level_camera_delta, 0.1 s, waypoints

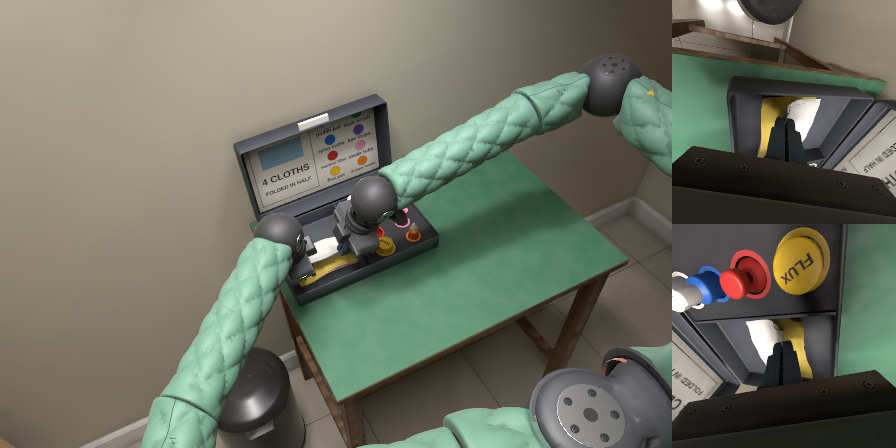R -65 906 760, -35 91 21, 39 34 -85, 2. L -153 906 719, 7 91 40, -39 -34 85, 2. Camera 959, -7 73 68, 100 9 0

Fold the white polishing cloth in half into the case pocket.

R505508489499500500498 L505508489500500500498
